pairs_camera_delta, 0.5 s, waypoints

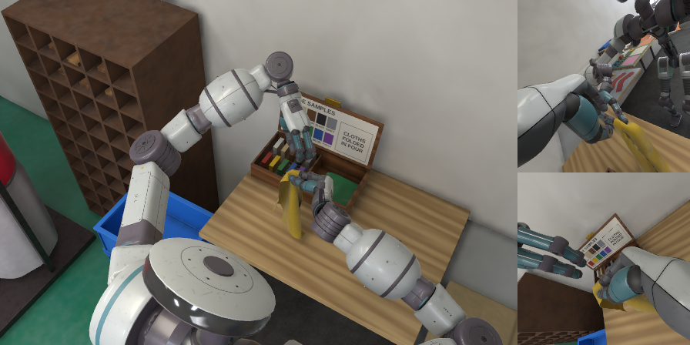R 114 19 1542, -71 -27 65, 71 -29 65, 0, tips 22 52 154, 32 65 156, 6 61 153. L 115 -62 1505, 13 80 58, -39 -50 77, 35, tips 22 -30 153, 30 -85 155, 6 -86 155. Base. Camera 1524, -1 -64 -77

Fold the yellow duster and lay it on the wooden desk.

R: position x=+30 y=-3 z=-26 rotation rx=-3.8 ry=+4.7 rz=-11.7 grip=+1 thumb thumb_x=+3 thumb_y=+34 thumb_z=-15 index index_x=-4 index_y=-25 index_z=-11 middle middle_x=+1 middle_y=-8 middle_z=-4 | L: position x=-47 y=-23 z=+12 rotation rx=-0.6 ry=-7.4 rz=-11.1 thumb thumb_x=+0 thumb_y=+0 thumb_z=+0 index index_x=+0 index_y=+0 index_z=+0 middle middle_x=+0 middle_y=+0 middle_z=+0 | base forward=+0 left=+0 turn_left=+0.0
